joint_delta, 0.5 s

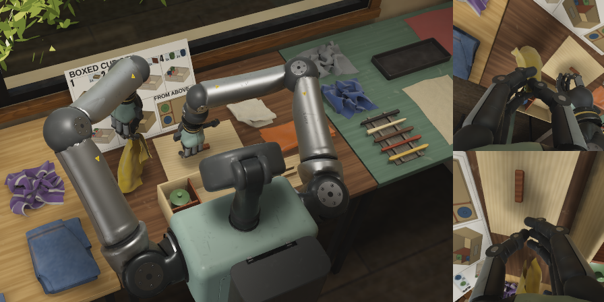R joints 112 21 -113 103 -67 4 -14, 556 -70 95, 21 3 -98, -97 -11 -21, 0, tips 0 -7 145, 23 2 146, 0 7 148, -23 2 146. L joints 141 15 -129 94 -64 46 -81, 546 112 272, 1 -1 -100, 45 -89 1, 0, tips 0 7 145, 23 4 144, 0 -9 149, -23 4 145. Torso joints 613. Base. Camera -522 378 1554, 55 -30 -78, -42 -91 5

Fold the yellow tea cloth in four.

R499500500500501499500500t500503499i500500500m500497499r500500500 L493496503487493503408501t500490496i500500501m500511496r500500500 T501 B500500500
